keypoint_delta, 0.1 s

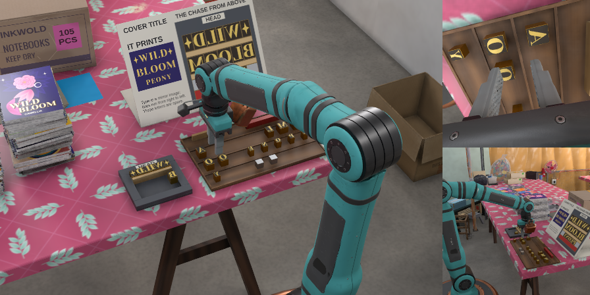R -24 1314 1489, -1 100 0, -41 0 91, 35. Camera 1378, 0 66 75, 100 1 0

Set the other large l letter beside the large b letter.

R556500539501499501501499501
